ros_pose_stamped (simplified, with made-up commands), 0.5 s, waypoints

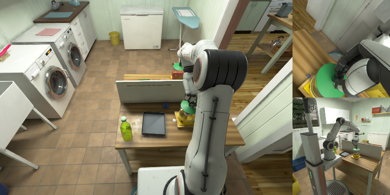R 531 -149 211, 0 -2 -100, -96 -27 1, 19, tips 21 46 176, 34 84 178, 9 87 178, -15 60 80, -31 59 73. Base. Camera 21 153 827, 67 -3 -74, -4 -100 0
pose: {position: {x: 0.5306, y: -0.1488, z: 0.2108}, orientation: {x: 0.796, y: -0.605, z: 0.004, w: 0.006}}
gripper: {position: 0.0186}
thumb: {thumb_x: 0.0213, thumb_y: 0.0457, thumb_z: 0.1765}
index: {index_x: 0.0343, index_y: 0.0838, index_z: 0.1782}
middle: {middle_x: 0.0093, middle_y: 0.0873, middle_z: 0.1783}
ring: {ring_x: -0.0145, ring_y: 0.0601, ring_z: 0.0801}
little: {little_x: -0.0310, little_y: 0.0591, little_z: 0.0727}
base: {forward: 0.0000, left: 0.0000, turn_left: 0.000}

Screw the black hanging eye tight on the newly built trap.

pose: {position: {x: 0.5316, y: -0.1501, z: 0.2096}, orientation: {x: 0.390, y: -0.921, z: -0.001, w: 0.004}}
gripper: {position: 0.0044}
thumb: {thumb_x: 0.0224, thumb_y: 0.0544, thumb_z: 0.1744}
index: {index_x: 0.0334, index_y: 0.0797, index_z: 0.1769}
middle: {middle_x: 0.0090, middle_y: 0.0814, middle_z: 0.1761}
ring: {ring_x: -0.0149, ring_y: 0.0605, ring_z: 0.0798}
little: {little_x: -0.0304, little_y: 0.0591, little_z: 0.0727}
base: {forward: 0.0000, left: 0.0003, turn_left: 0.000}
